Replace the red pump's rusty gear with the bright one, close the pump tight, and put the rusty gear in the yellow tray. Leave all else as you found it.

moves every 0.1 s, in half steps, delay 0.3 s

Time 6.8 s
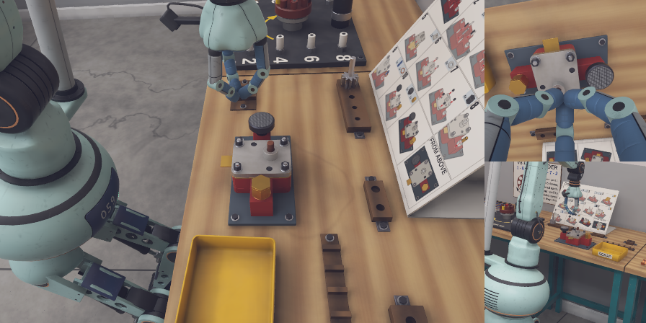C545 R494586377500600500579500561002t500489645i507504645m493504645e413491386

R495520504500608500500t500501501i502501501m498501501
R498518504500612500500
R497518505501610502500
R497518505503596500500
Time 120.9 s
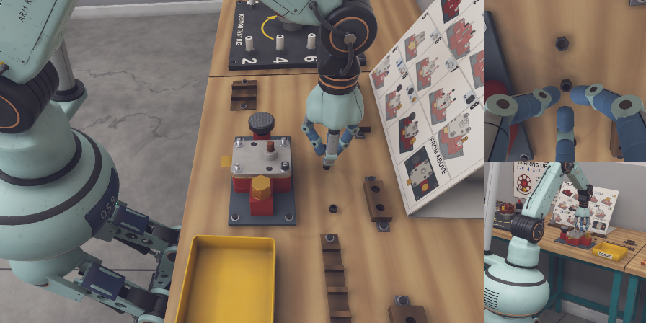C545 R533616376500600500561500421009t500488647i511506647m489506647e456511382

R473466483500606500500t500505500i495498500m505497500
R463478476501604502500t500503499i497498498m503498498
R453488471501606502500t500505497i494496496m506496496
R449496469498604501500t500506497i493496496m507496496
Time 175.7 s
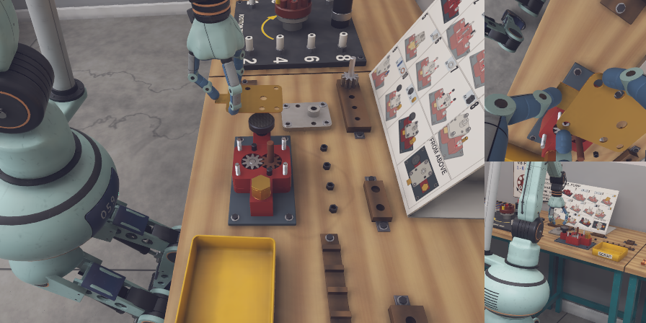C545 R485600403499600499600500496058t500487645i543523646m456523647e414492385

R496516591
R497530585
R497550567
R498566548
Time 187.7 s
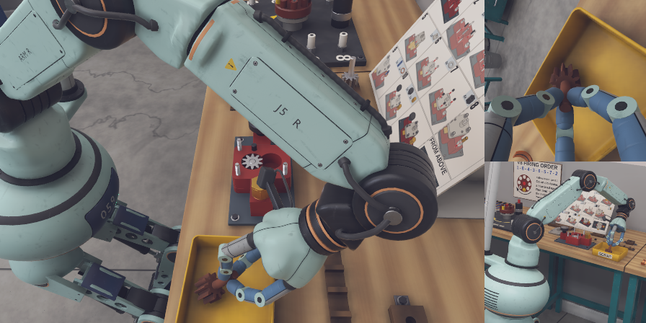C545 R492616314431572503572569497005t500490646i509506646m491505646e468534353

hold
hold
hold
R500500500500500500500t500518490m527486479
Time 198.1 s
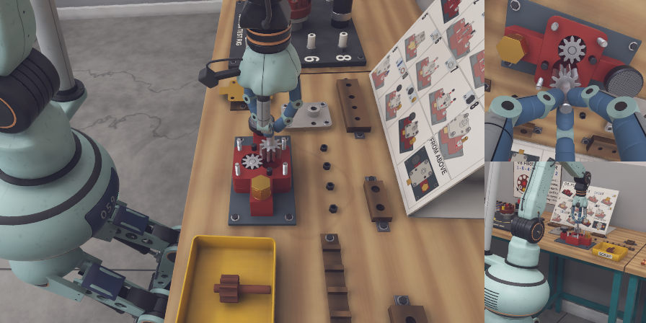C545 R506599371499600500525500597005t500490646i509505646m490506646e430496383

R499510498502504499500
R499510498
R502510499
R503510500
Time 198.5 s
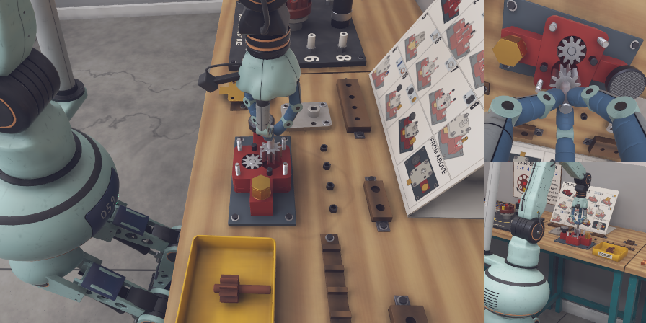C545 R506601371500600501528499596005t500490646i509505646m490506646e430496383

R500508500
R498508501
R500510500
R500510500
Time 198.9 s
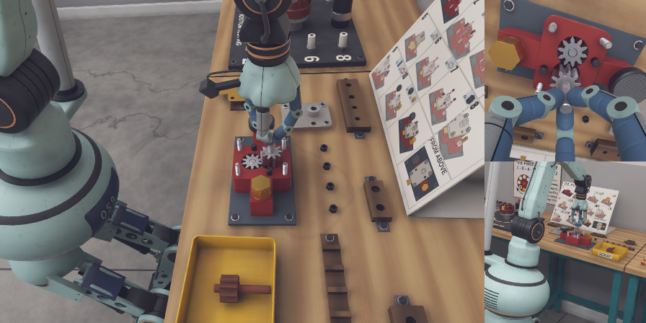C545 R506603371500600501528499596005t500490646i509505646m490506646e431497383

R500508500
R500508500
R500508500
R500508500
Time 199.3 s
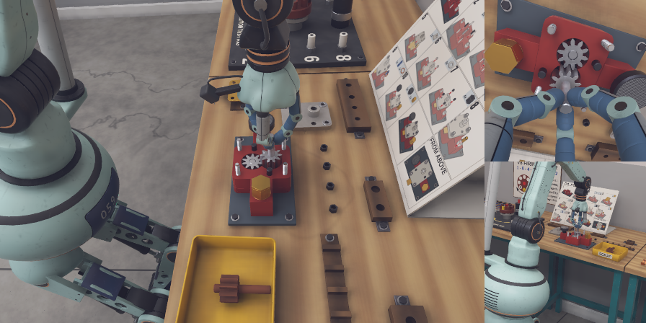C545 R506606371500600501528499596005t500490646i509505646m490506646e432497383

R500510500
R500510500
R500508500
R500508500
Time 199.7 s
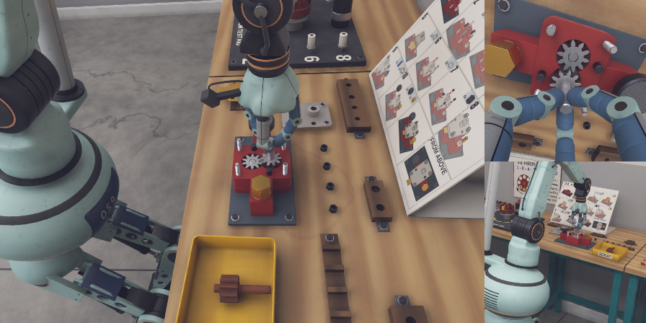C545 R506608371500600501528499596005t500490646i509505646m490506646e434498382

R500508500
R500498500t500518489i475486481m525485480
hold
hold
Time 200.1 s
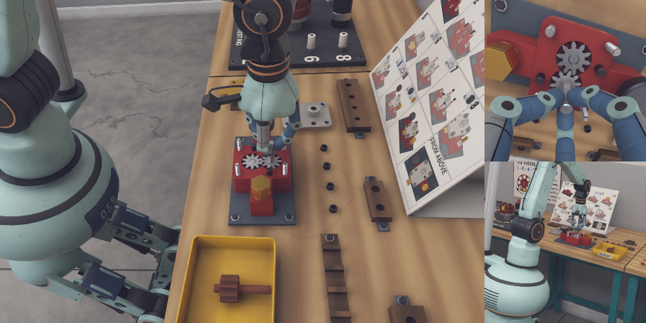C545 R506610371501600501528499596005t500491646i509505646m490506646e434498382

hold
hold
hold
R500500500t500516491i478488484m522487484
Rt500507497i490495495m510494495
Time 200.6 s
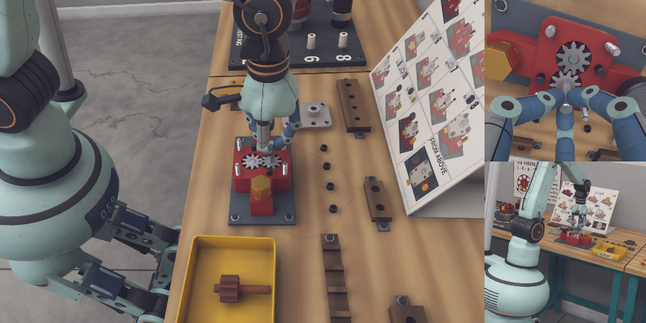C545 R506609371500600501528499596007t500490646i510506646m489506647e434498382

Rt500499500i501500500m499500500
Rt500497500i502501500m498501500
Rt500496499i504502499m496502499
Rt500485500i512507500m488507500
Rt500474501i524514500m478513500
Rt500467500i530517500m471517500
Rt500469500i528516500m473516500
hold
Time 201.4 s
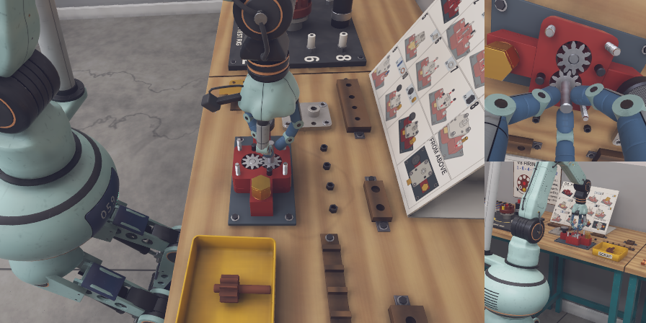C545 R506609371500600501528499596026t500479646i517510646m481510646e434498382

hold
hold
Rt500496500
Rt500495500
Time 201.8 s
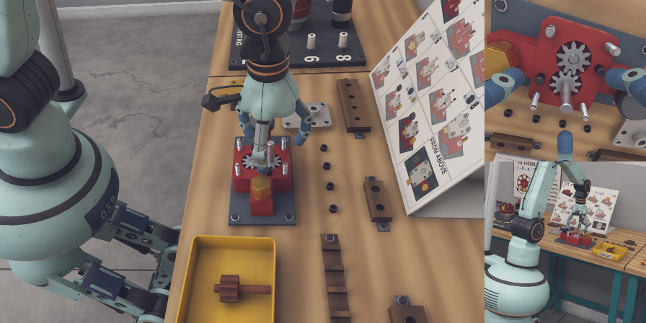C545 R506609371500600501528499596094t500446647i548528647m452528647e434498382

hold
R499496498t500494500
R499490498t500494500
R498474504500510500500t500497500
R497458513500522500500t500501500
R486462543498532501500t500502500
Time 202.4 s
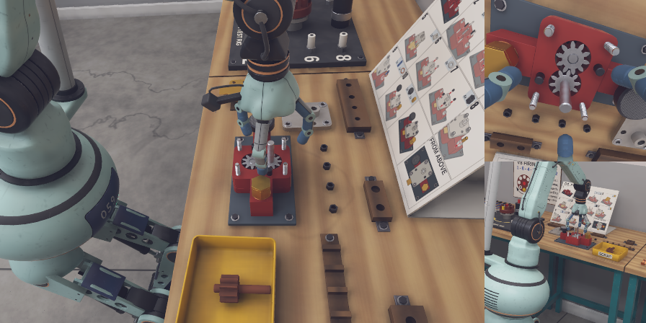C545 R506609371500600501528499596098t500442647i549528646m451528647e434498382

R472478577498540501500t500502500
R464492601501546502500
R461500611501548502500
R460502615501548502500
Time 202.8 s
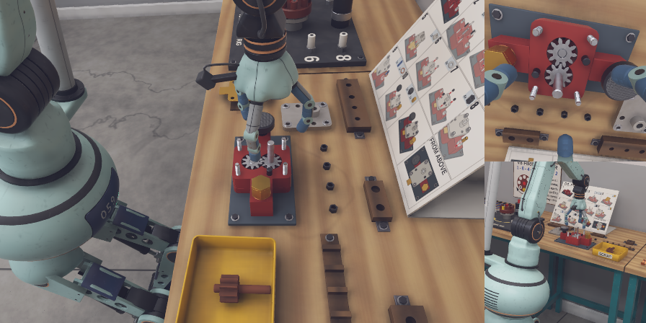C545 R504601378500600500546500589098t500442647i549528646m451528647e427495385

R461500617501548502500
R459500618501548502500
R460502615503548500500
R461514614503552500500
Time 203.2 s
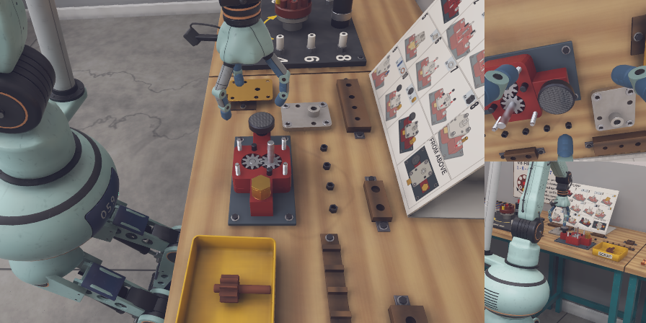C545 R495601402501600500575500567098t500443647i549528646m451528647e421493387

R463528607503556503500
R470550586503556503500
R480570560501552502500
R489570534503540500500
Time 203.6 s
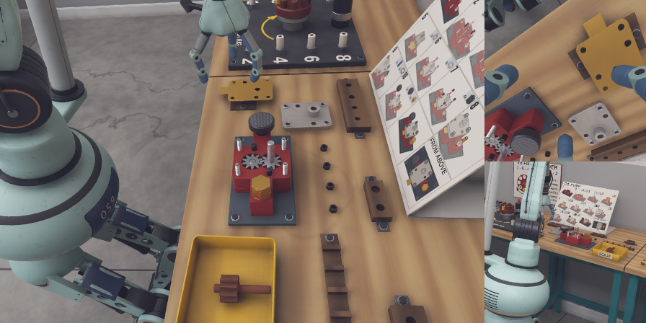C545 R486603427501600499594500534098t500443647i549528646m451528647e423494391

R496556514503526500500
R498532504500514500500
R498510501500506500500
hold
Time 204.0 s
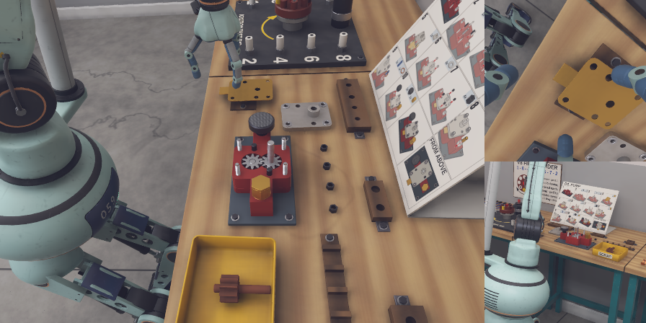C545 R482618438500600500600500498098t500443647i549528646m451528647e432497397

R500500500
hold
R502512499500498500500
R502524499
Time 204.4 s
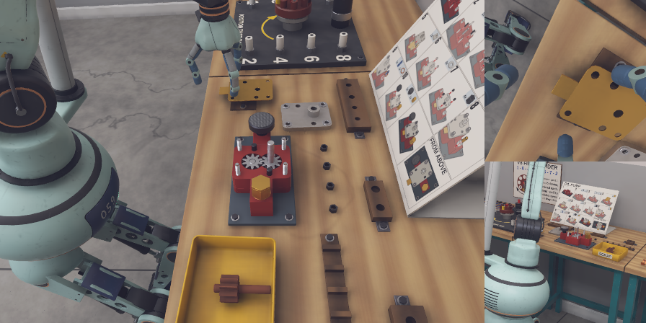C545 R482619438500600500600500495098t500443647i549528646m451528647e432497398

R503526500500498500500
R503522500
R500514500
R499506498
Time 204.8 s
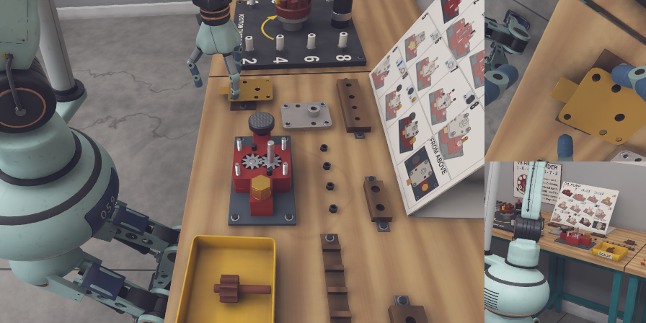C545 R482622438500600500600500496098t500443647i549528646m451528647e435499399

hold
hold
Rt500503500i497498500m503498500
Rt500505500i495497500m504497500
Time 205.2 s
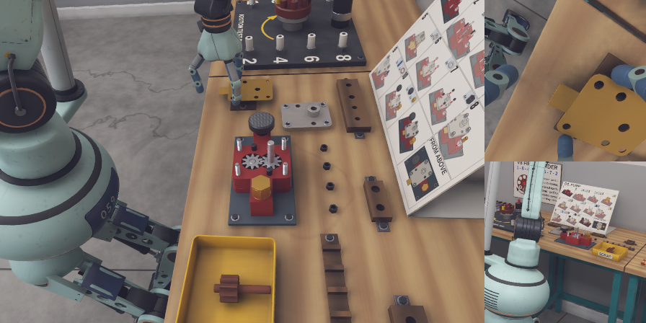C545 R482625438500600500600500496098t500443647i549528646m451528647e436499400

Rm504497500
Rt500503500i500501500m500501500
Ri500501500m500501500
Rt500502500
Rt500504500
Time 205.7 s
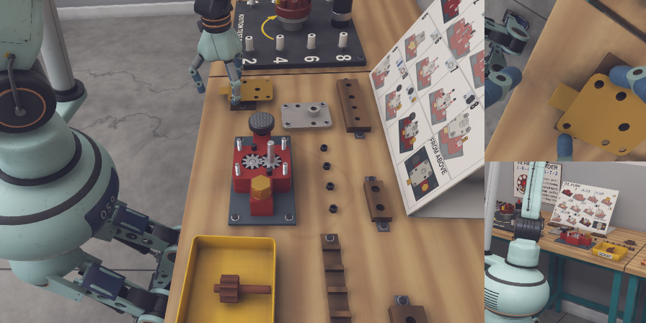C545 R483625438500600500600500496092t500447647i548527646m452527647e436499400

Rt500504500
Rt500505500
Rt500505500
Rt500505500
Rt500505500
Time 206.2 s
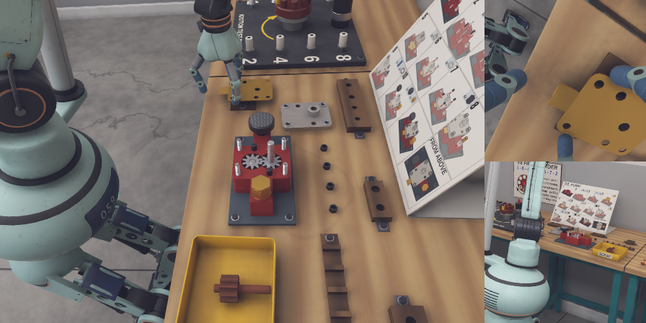C545 R482625438500600500600500496090t500452647i548528646m452528647e436499400

Rt500505500
Rt500505500
Rt500505500
Rt500505500
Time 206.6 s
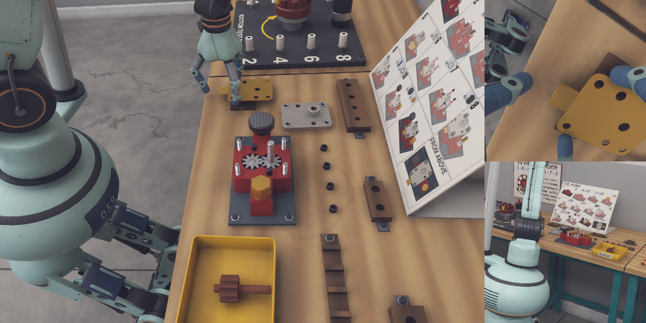C545 R482625438500600500600500496086t500458647i548528646m452528647e436499400

Rt500505500
Rt500505500
Rt500505500
Rt500505500
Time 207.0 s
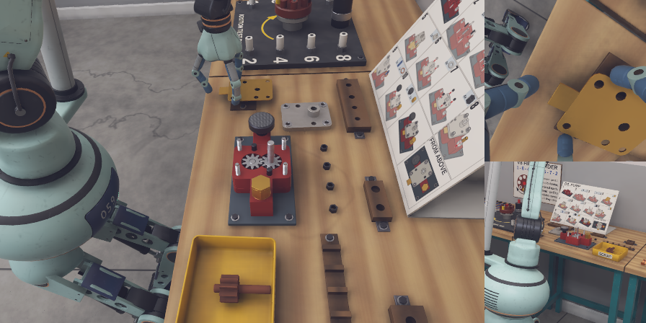C545 R482625438500600500600500496082t500465647i548528646m452528647e436499400

Rt500505500
Rt500505500
Rt500505500
Rt500505500
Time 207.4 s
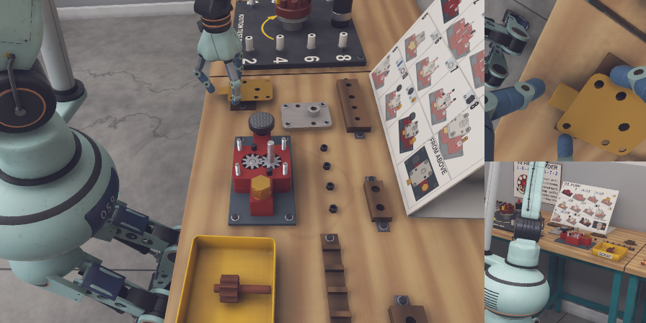C545 R482625438500600500600500496077t500471647i548528646m452528647e436499400

Rt500505500
Rt500505500
Rt500505500
Rt500505500
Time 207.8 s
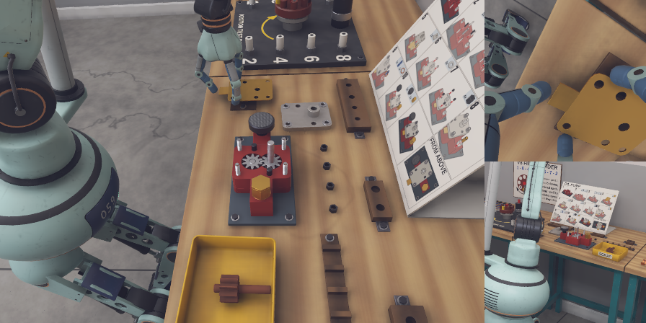C545 R482625438500600500600500496073t500477647i548528646m452528647e436499400

Rt500501500i499500500
Rt500503498i494496500m506497500
Rt500504497i491494500m509495500
Ri491495500
Rt500504499m508496500
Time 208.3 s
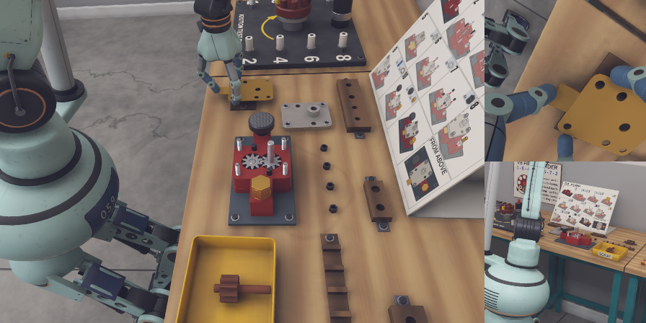C545 R482625438500600500600500496070t500482647i548528646m452528647e436499400

hold
Rt500503500i493497500m508496500
Rt500504499i491496499m509495499
Rt500505499i490495499m510495499
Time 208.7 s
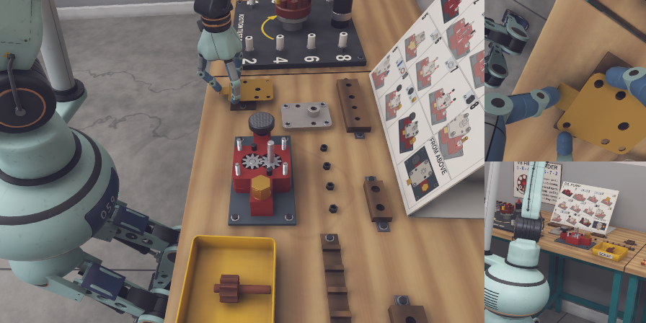C545 R483624438500600500600500496061t500486645i544525646m455525647e435499400

Rt500505498i489495499m511495499
Rt500506498m511494499
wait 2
R500500500i489494499
R500496500
R500488500
R500482500
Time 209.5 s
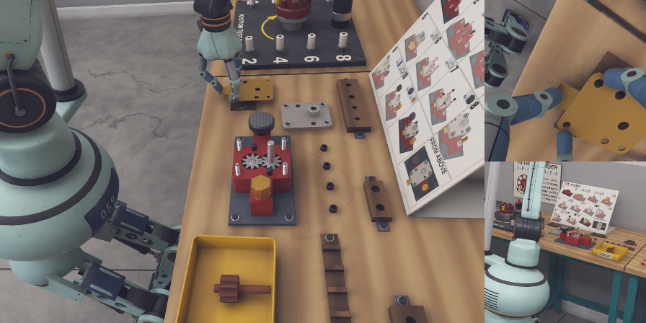C545 R483624438500600500600500496058t500488645i543524646m457524646e435499400

R500474500
R500464500
R499450496
R500442487
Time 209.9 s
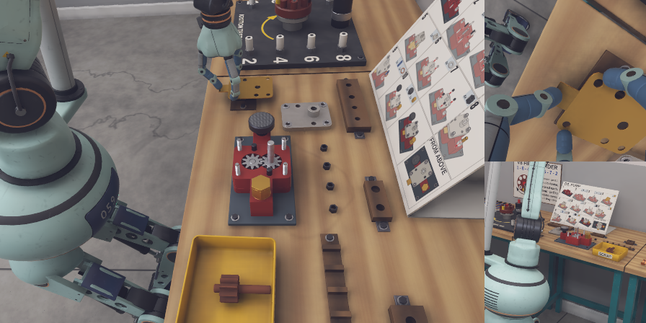C545 R483621438500600500600500496058t500488646i543524647m457524647e433498398

R502434470
R502438449
R503454428
R505472414
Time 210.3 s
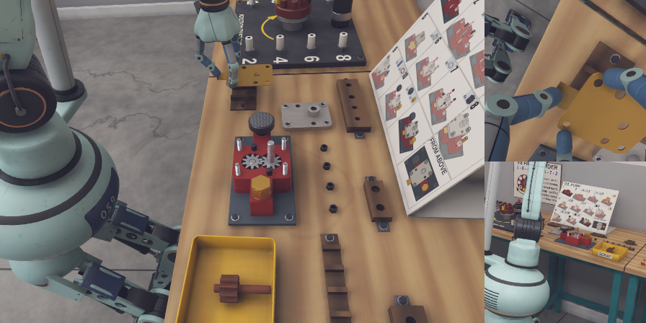C545 R483610436500600500600500496058t500488646i543524647m457524647e426495393

R507488410
R507498407
R506500405
R506500405499500498500
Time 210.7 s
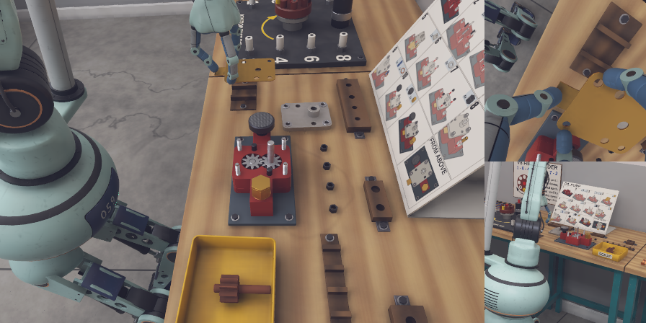C545 R484601420500600500600500496058t500488646i543524647m457524647e417492387

R506500405
R505500408
R507500410
R506500415
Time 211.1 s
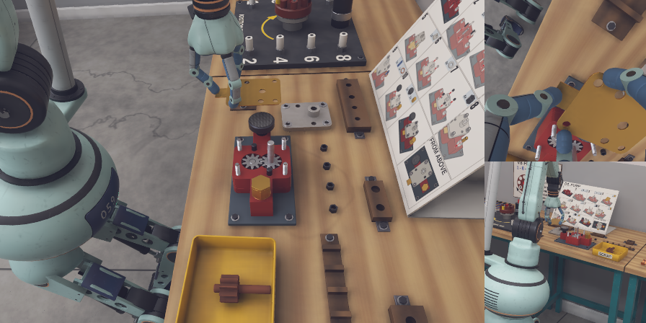C545 R485601399500600501600500496058t500488646i543524647m457524647e413491385

R506500428497502500500
R505502442
R504508461
R502512477
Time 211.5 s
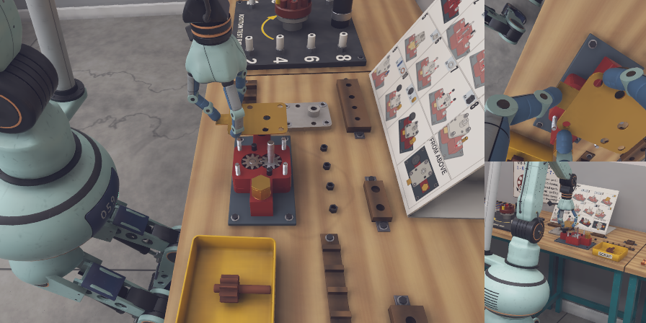C545 R486601380500600501600500496058t500488646i543524647m457524647e413491386

R501508492
hold
R500500500
hold
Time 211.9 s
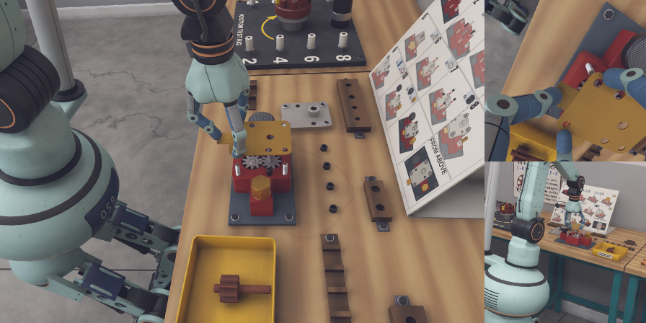C545 R487603372499600500600501495058t500488646i543524647m457524647e416492385

R500500500
R500504500
R500508500
R500508500
R500506500
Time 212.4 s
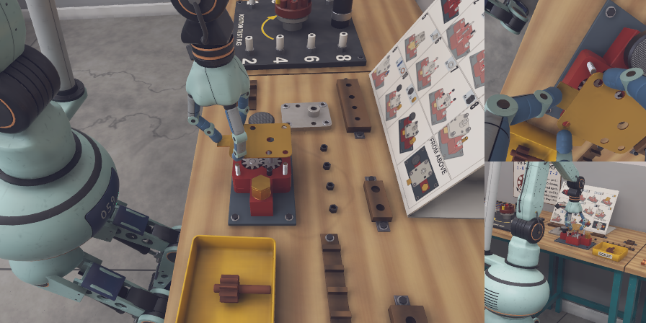C545 R487604372499600500600501495058t500488646i543524647m457524647e416492385

R500506500
R500506500
hold
hold
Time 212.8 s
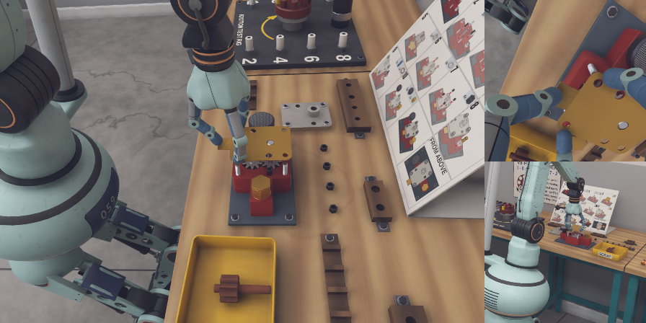C545 R487605372499600500600501495058t500488646i543524647m457524647e417492385

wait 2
R499498498500498500500
R499500498
R500506500
R500510500
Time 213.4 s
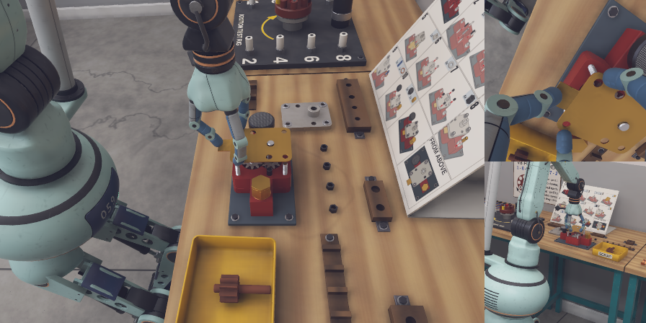C545 R487606372499600500600501496058t500488646i543524647m457524647e417492385

R500510500
R500508500
R500510500
R500510500
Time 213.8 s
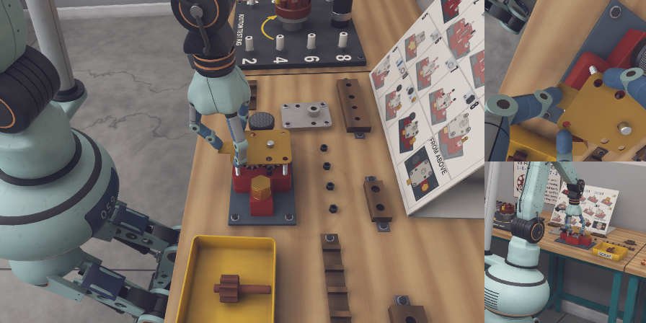C545 R487608372499600500600501496058t500488646i543524647m457524647e419493385

R500510500
R500508500
R500508500
R500510500
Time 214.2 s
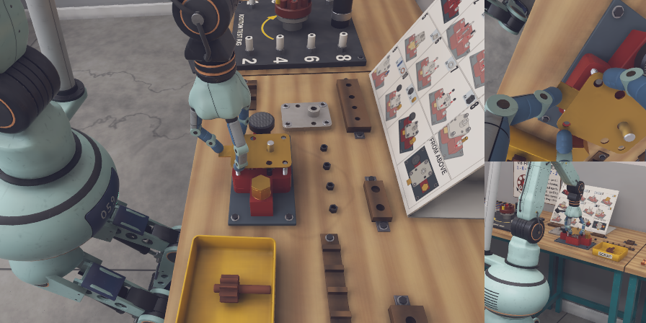C545 R487610372499600500600501496058t500488646i543524647m457524647e420493385

R500510500
R500510500
R500510500
R500510500
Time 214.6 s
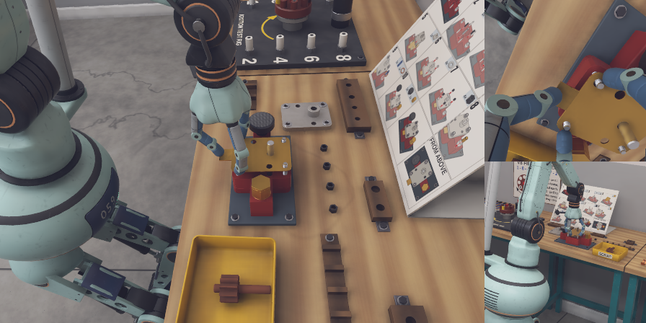C545 R487612372499600500600501496058t500488646i543524647m457524647e421493384

R500510500
R499510498
R500508500
R500508500
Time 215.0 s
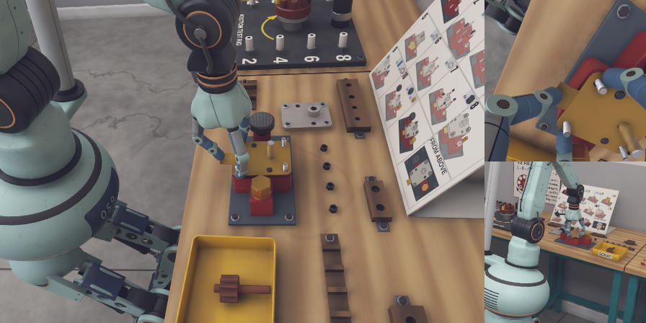C545 R487615372499600500600501496058t500488646i543524647m457524647e423494384

R500510500
R500498500
hold
hold
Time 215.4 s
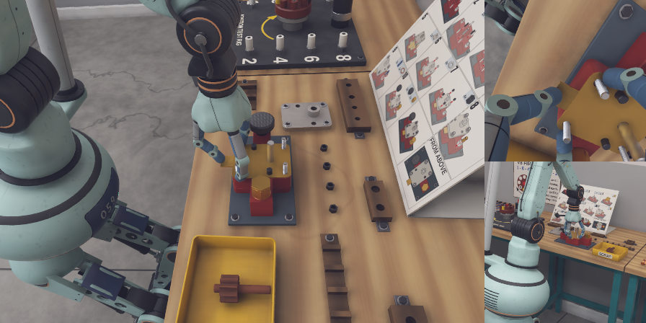C545 R487616372500600500600500496058t500488646i543523646m457524646e424494384

hold
hold
hold
R500500500
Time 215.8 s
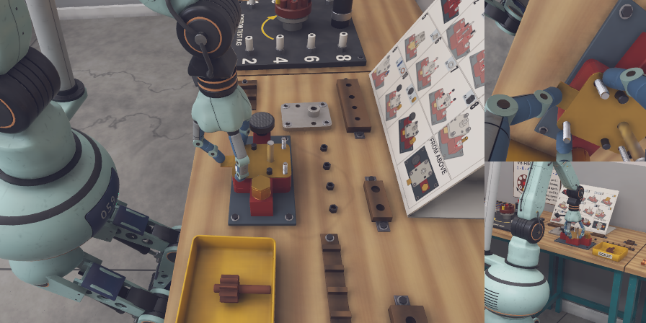C545 R487616372499600500600501496058t500488646i543523647m457523647e424494384

Rt500498499i491496499m509496499
Rt500479502i497500500m503500500
Rt500468502i502503500m498503500
R499500498t500465501i503504500m497504500
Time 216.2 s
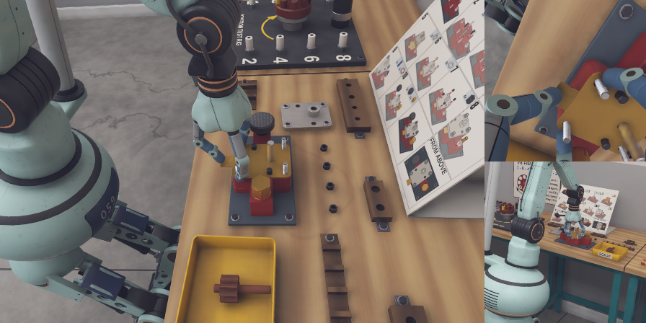C545 R487616372499600500600501496058t500487645i543523647m457523647e424494384

Rm497504500
Ri503503500
Ri501501500m499501500
hold
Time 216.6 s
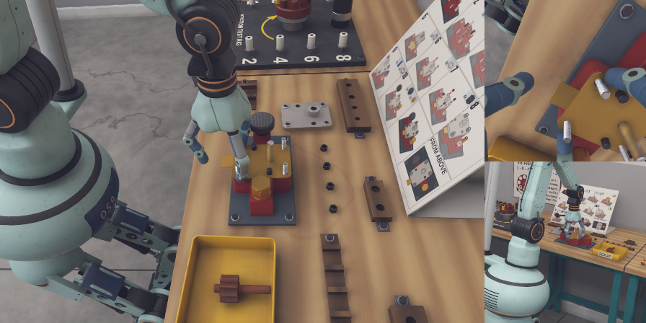C545 R487616372499600500600501496088t500449647i545526647m454527647e424494384

R500490500i500499500m500499500
R500480500
R498484501
R498494501
